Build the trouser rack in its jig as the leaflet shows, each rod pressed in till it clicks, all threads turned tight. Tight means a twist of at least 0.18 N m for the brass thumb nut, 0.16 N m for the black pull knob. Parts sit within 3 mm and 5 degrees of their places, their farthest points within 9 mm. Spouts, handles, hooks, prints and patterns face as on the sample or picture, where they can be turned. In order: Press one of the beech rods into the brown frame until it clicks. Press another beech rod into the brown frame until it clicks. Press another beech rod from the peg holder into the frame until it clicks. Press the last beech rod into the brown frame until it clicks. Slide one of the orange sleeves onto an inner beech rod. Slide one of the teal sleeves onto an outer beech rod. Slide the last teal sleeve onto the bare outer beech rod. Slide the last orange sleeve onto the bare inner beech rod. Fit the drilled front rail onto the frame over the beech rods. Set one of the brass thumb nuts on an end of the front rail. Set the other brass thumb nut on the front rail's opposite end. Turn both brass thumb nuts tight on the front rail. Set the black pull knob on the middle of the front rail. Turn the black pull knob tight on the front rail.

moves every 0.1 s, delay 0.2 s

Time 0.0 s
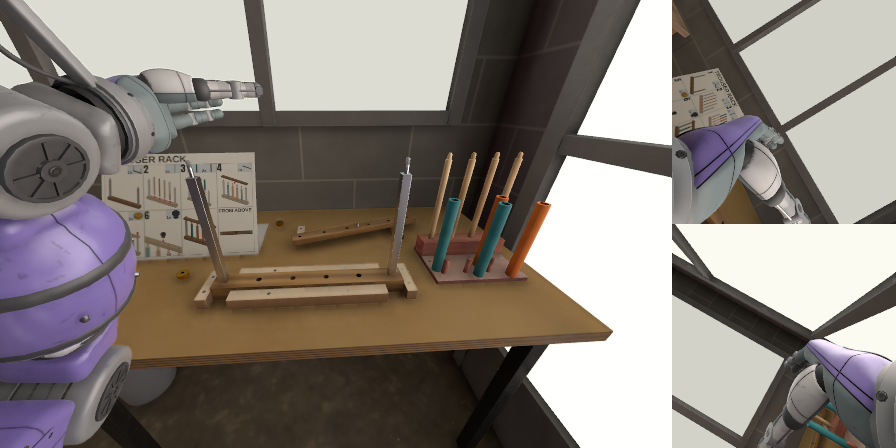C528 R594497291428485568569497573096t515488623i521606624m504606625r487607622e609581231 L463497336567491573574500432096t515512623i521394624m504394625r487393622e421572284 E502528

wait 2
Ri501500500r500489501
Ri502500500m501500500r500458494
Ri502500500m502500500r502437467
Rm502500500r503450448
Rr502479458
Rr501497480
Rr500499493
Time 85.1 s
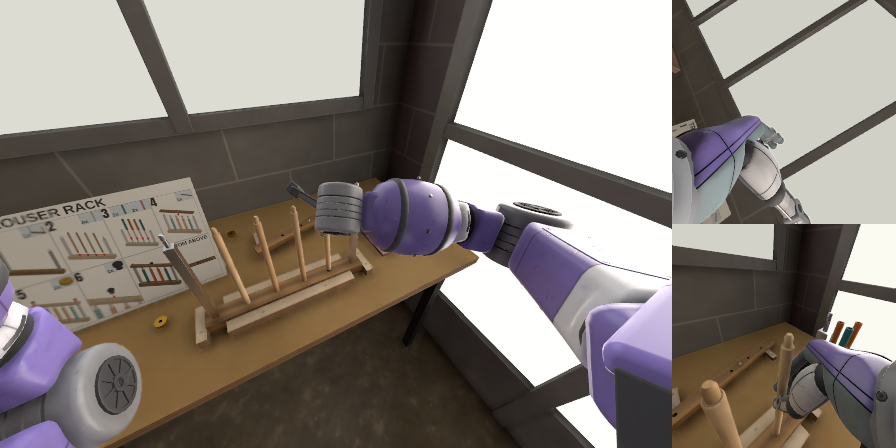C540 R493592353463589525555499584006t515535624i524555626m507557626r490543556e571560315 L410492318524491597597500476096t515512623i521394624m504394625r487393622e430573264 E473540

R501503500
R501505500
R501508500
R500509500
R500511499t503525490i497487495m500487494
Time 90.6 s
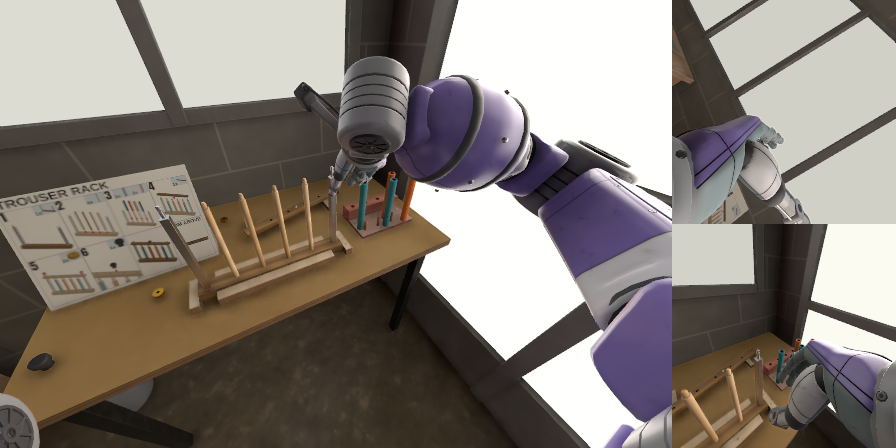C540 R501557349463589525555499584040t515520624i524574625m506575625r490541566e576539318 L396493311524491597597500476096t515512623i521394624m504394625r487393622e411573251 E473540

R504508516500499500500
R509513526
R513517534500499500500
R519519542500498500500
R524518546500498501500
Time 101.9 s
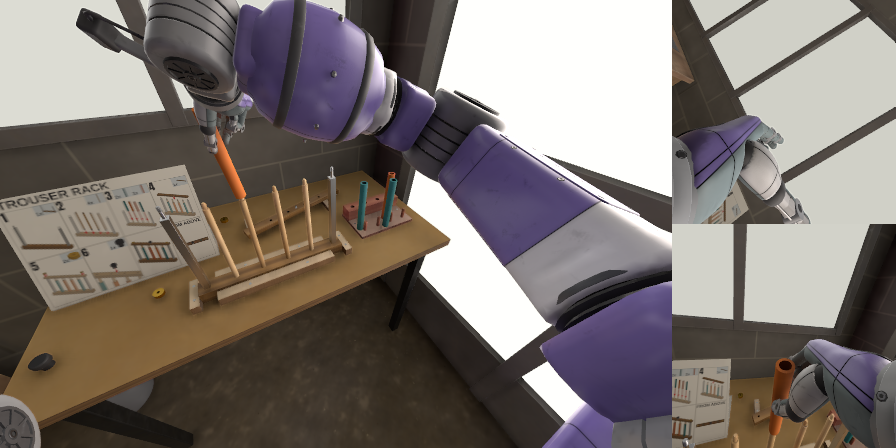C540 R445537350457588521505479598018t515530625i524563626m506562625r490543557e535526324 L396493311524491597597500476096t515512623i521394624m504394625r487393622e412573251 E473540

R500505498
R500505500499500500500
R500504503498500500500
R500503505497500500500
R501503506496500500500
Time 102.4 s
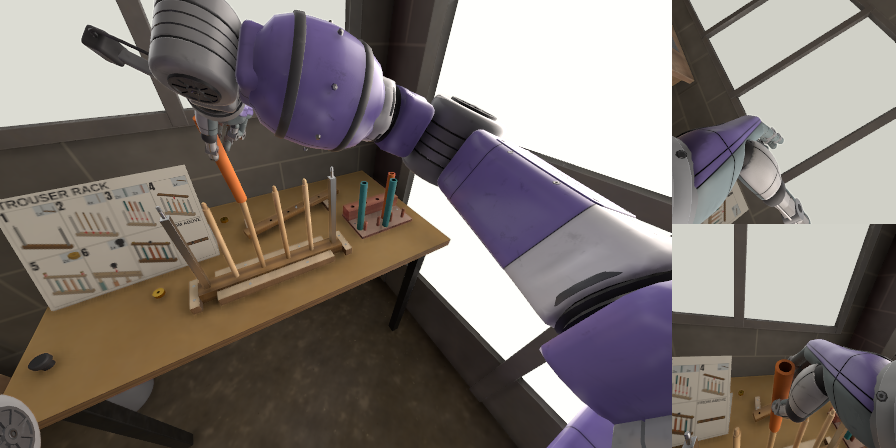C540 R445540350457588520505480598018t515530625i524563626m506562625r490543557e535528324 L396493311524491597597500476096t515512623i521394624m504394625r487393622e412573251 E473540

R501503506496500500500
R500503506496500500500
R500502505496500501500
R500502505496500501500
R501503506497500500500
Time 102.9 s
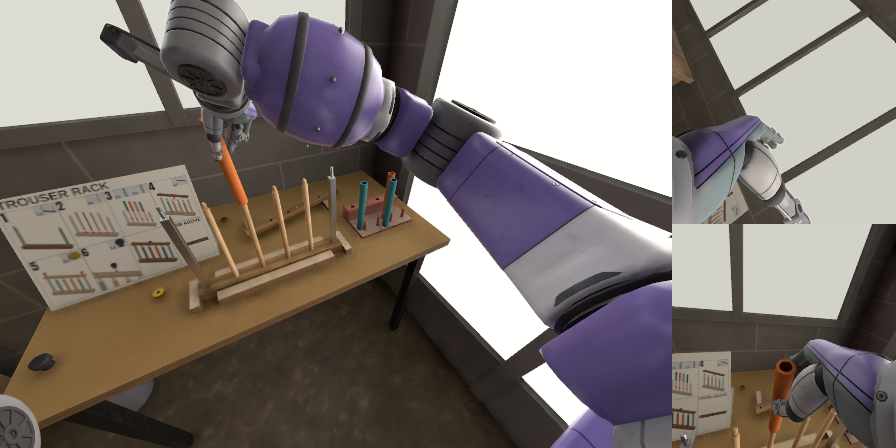C540 R445541353457589514505487599018t515530625i524563626m506562625r490543557e535529324 L396493311524491597597500476096t515512623i521394624m504394625r487393622e412573251 E473540

R501503506497500500500
R500502504
R500500501499500500500e501496500
hold
hold
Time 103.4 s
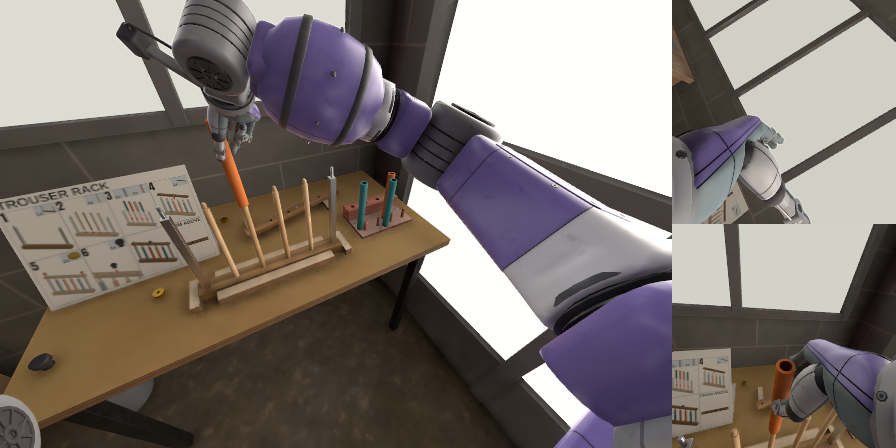C540 R445542354457590510505492600018t515530625i524563626m506562625r490543557e535529324 L396493311524491597597500476096t515512623i521394624m504394625r487393622e412573251 E473540

R500507505497500500500
R500516509494501500500
R500529508494505501500
R499537504497509501500
R499546500499512500500
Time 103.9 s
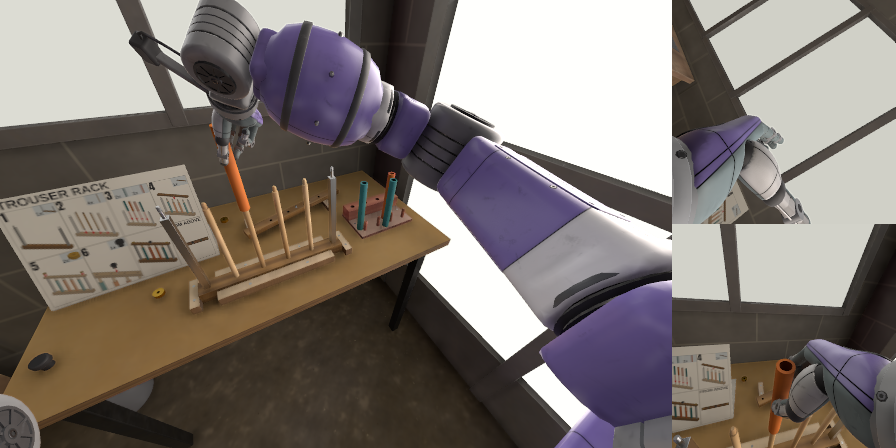C540 R445548357457590505508498600018t515530625i524563626m506562625r490543557e535532324 L396493311524491597597500476096t515512623i521394624m504394625r487393622e412573251 E473540

R499549498500513500500e494523498
R500553498500512500500e494523498
R500552499500510500500e495523497
R500551500500506500500e497524496
R500547500501503500500e499524495
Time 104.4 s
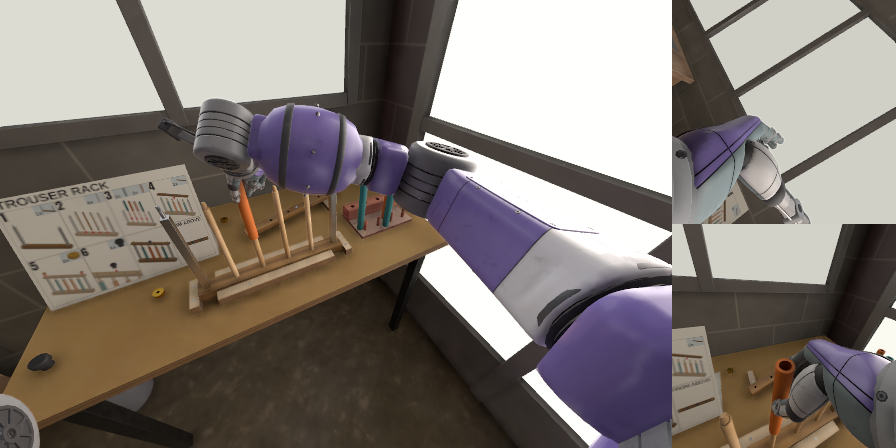C540 R445573357458590513528499596018t515530625i524563626m506562625r490543557e533543323 L396493311524491597597500476096t515512623i521394624m504394625r487393622e411573251 E473540

R500542500e501520496
R500535499
R500524500
R500517500
R500512500
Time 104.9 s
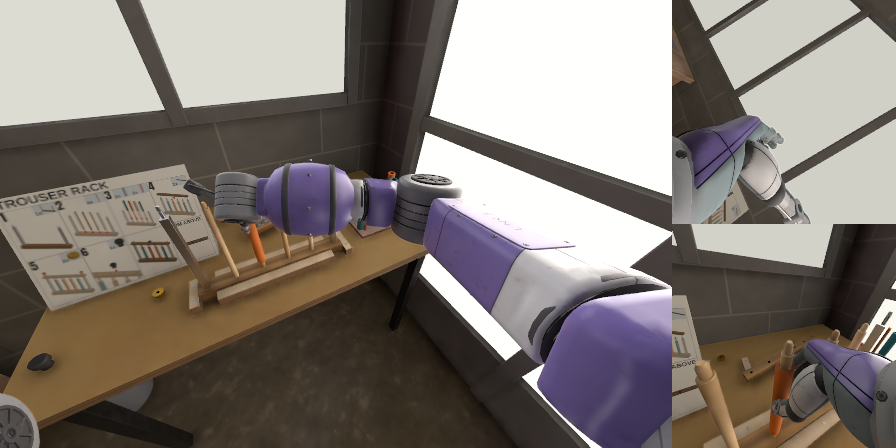C540 R445593357459590515531498595018t515530625i524563626m506562625r490543557e532552321 L396493311524491597597500476096t515512623i521394624m504394625r487393622e411573251 E473540

R501510500
R501506500
hold
hold
Rt501506499r500500499
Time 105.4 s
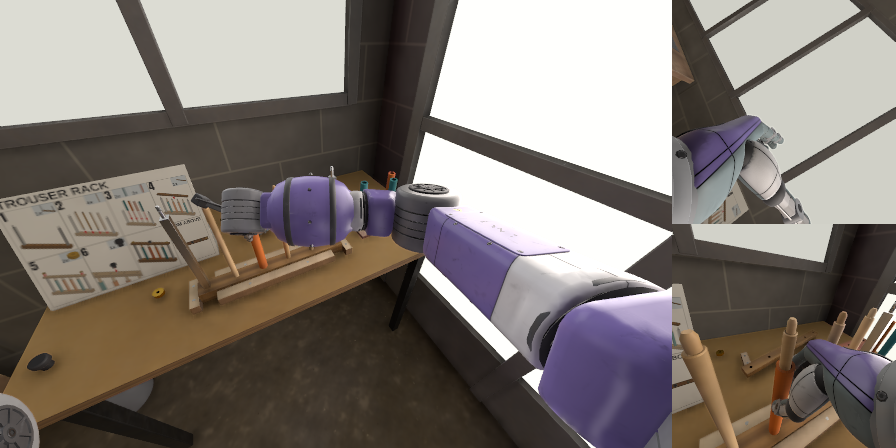C540 R445598357459590515531498595018t515530625i524563626m506562625r490543557e533556321 L396493311524491597597500476096t515512623i521394624m504394625r487393622e411573251 E473540

Rt500502500i500499500m500499500
Rt500499500i500501500m500501500r500500501
Rt500499500i500502500m500502500r500500501
Rt500498500i500502500m500502500
Rt500498500i500502500m500503500
Rt500495500i500505500m500505500r500499501
Rt500491500i500509500m500509500r500498504
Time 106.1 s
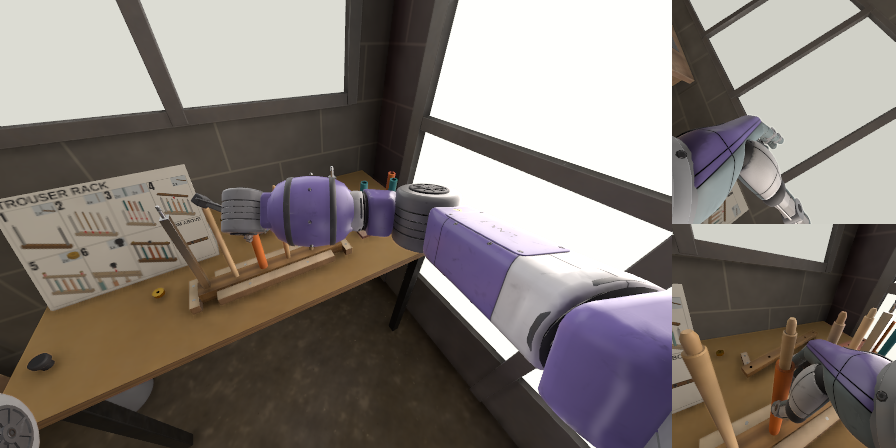C540 R445598357459590515531498595022t515528625i524566626m506565625r490543557e533556321 L396493311524491597597500476096t515512623i521394624m504394625r487393622e411573251 E473540

R499500500r500498506
Rr500499506
Rm501502500r500499505
hold
hold
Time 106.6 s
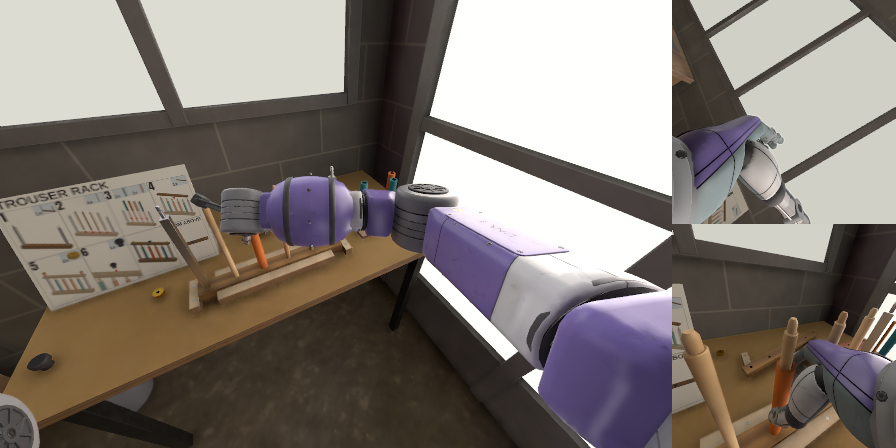C540 R445598357459590515531498595040t515519625i524575626m506574625r490541564e532556321 L396493311524491597597500476096t515512623i521394624m504394625r487393622e411573251 E473540

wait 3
R502499500
R507497498
R514493495
R519484489
R521478482499501500500e520490504
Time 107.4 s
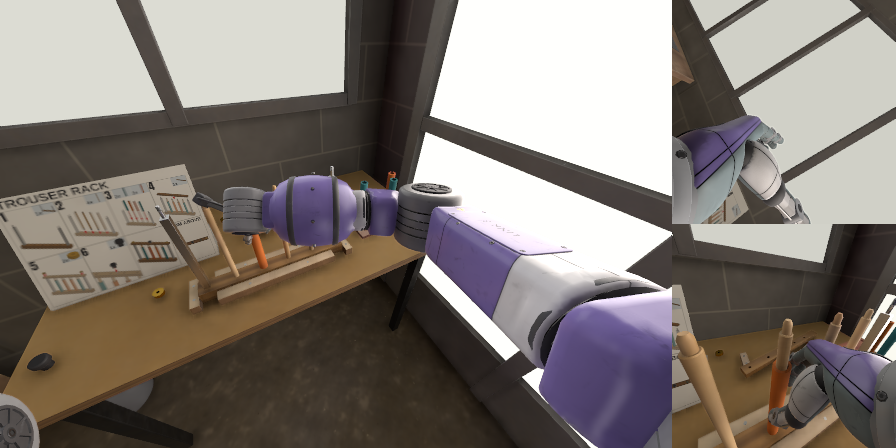C540 R448596356459590515531498595041t515519625i524575626m507575625r490540566e535555321 L396493311524491597597500476096t515512623i521394624m504394625r487393622e412573251 E473540

R518484469i499499499m499502500e513494503
R514497457500503500500e504503499
R517506453500503500500e506510497
R527505463500503501500e517509497
R541504487499503501500e535504498
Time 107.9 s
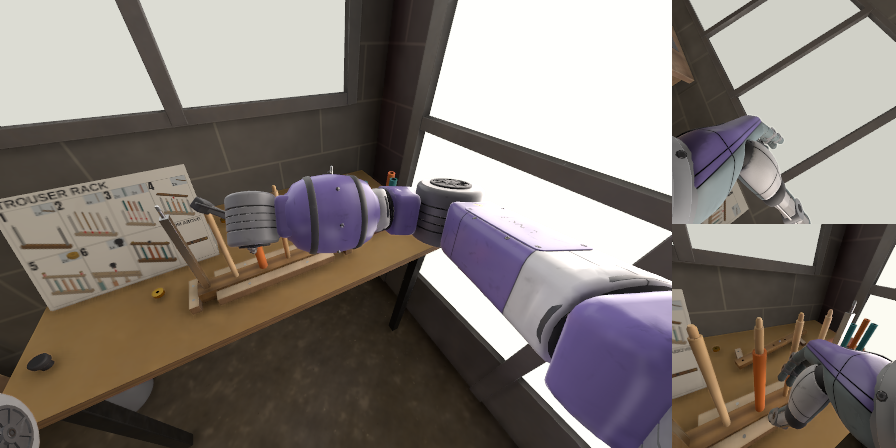C540 R456592339459590516533498594040t515519625i523574625m506575625r490540566e541555322 L396493311524491597597500476096t515512623i521394624m504394625r487393622e412573251 E473540

R548499511500503500500e547495498
R549496526500503500500e552489495
R547495531e552487492
R546495534499502500500e550486489
R544494533500502500500e545487487
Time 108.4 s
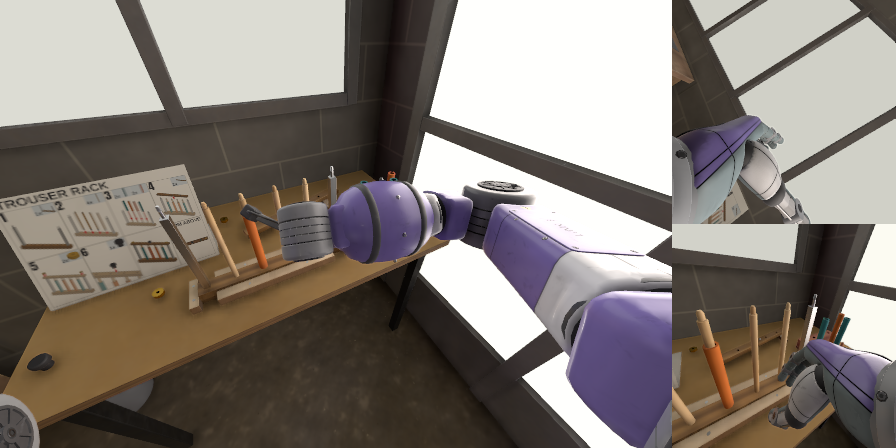C540 R477591342459589518537499593040t515519625i523574625m506575625r490540566e559554320 L396493311524491597597500476096t515512623i521394624m504394625r487393622e411573251 E473540

R545493533500502500500e543487484
R546494534500502500500e539486483
R546494534500502501500e537486481
R545494534e532487481
R545495534500502500500e526488483
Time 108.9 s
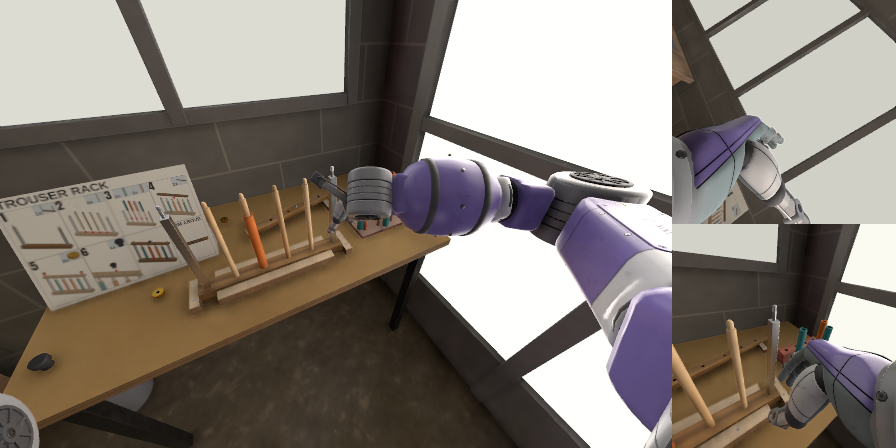C540 R503588361459589519541500591041t515519625i523574625m506575625r490540566e586545311 L396493311524491597597500476096t515512623i521394624m504394625r487393622e411573251 E473540

R544495535500502500500
R541497538501502500500
R537499542501503501500
R526504545
R517508548500502500500
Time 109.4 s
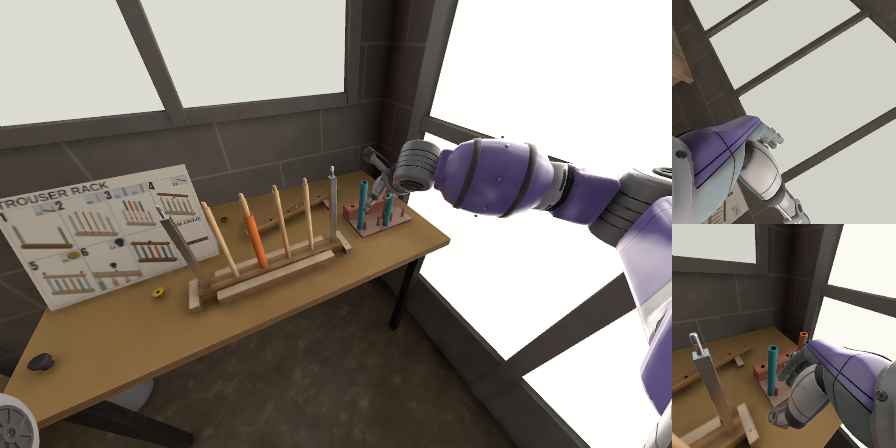C540 R525586381459589520544500590041t515519625i523574625m506575625r490540566e596541305 L396493311524491597597500476096t515512623i521394624m504394625r487393622e411573251 E473540

R505511545500502500500
R495512538501502500500e474507518
R491510527501502500500
R491508518
R494505508
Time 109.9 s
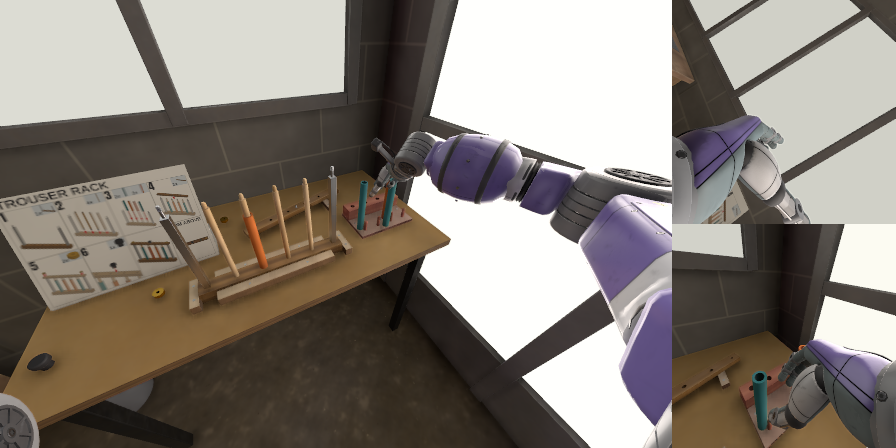C540 R528591402459588522546500589041t515519625i523574625m506575625r490540566e586545312 L396493311524491597597500476096t515512623i521394624m504394625r487393622e412573251 E473540

R497502502
hold
hold
hold
R497510501
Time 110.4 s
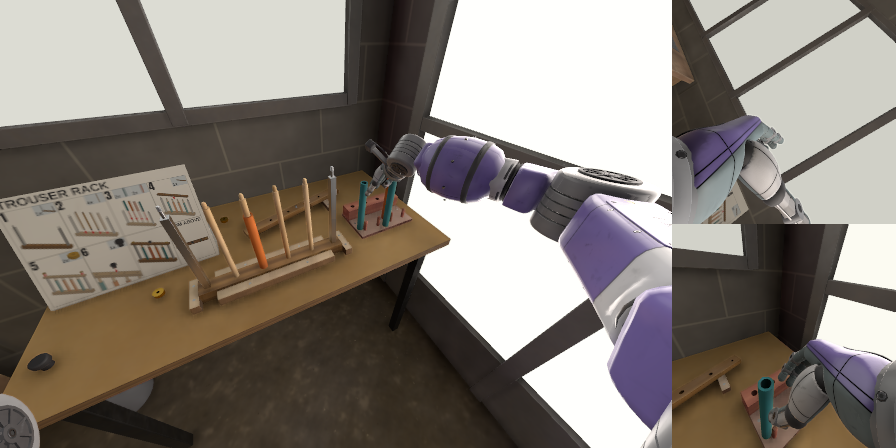C540 R526592404459588522547500588041t515519625i523574625m506575625r490540566e583546313 L396493311524491597597500476096t515512623i521394624m504394625r487393622e411573251 E473540

R494520503t500505499i500499500m500497500
R491525504i500496500m500495500
R491522504
R491516504t500503499i501500500m500499499
R493510504t501507499i500499500m500498499r500501498
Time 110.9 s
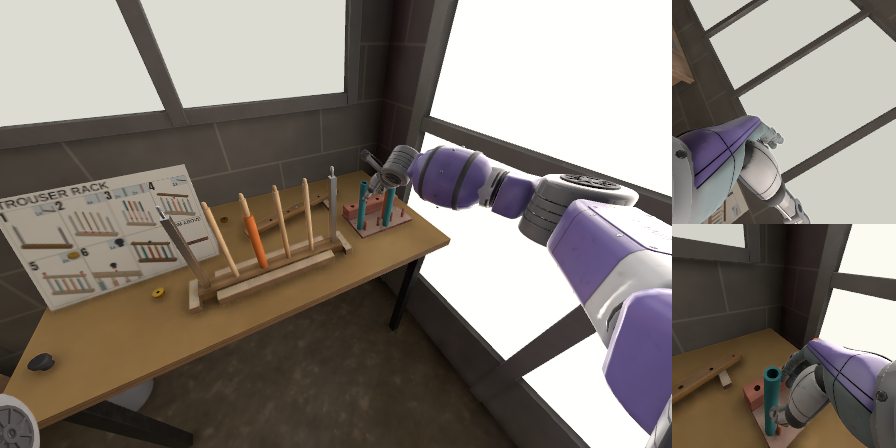C540 R523600405459588522547500588033t515523624i523571625m506571625r490540566e580548314 L396493311524491597597500476096t515512623i521394624m504394625r487393622e412573251 E473540

R495504503t500499500i500501500m500499500r500500501
Rt500501500i500498500m500498500r500500499
Rt500497501i500499501m500501501r500500501
Rt500501500i500500501m500500501
R500500500t500506499i500498499m500497499r500500498
Rt500503501i500495500m500495500r500500501
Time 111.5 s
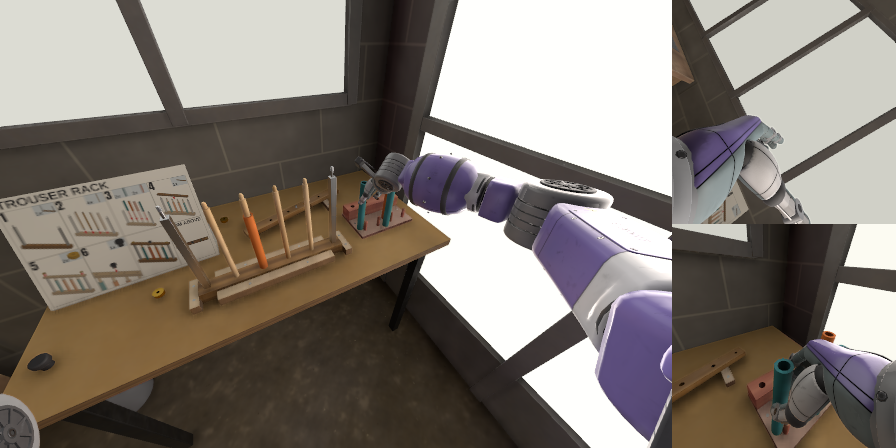C540 R521604406459588522547500588030t515525624i524570626m506570625r490540565e576551315 L396493311524491597597500476096t515512623i521394624m504394625r487393622e412573251 E473540

Rt500502501i500495500m500495500r500500501
Rt500502501m500496501
Rt500504500i500494500m500495500
Rt500502500m500497500
Ri500499500m500499500
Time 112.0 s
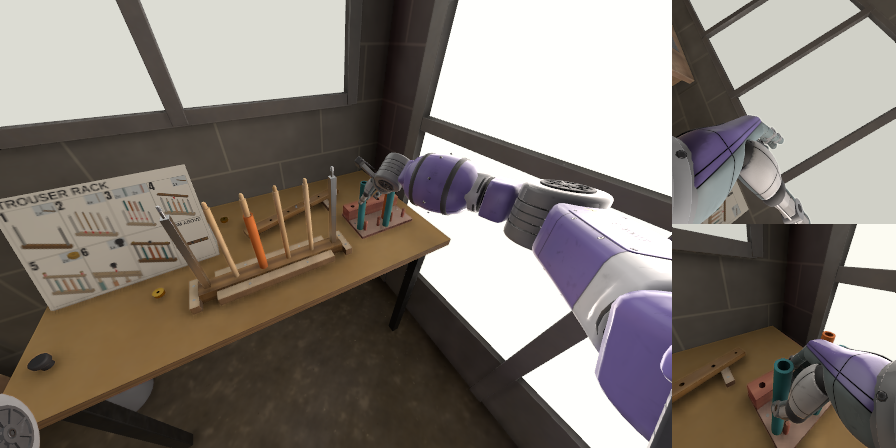C540 R521604406459588522547500588020t515529625i524564626m506563626r490540566e576551315 L396493311524491597597500476096t515512623i521394624m504394625r487393622e412573251 E473540

Rt500507498i500499499m500498499r500500499
Rt501512497i499497499m500496498r500500497
Rt501511497i499496499m500495498
Ri499495499m500494498r500500497
Rr500500497
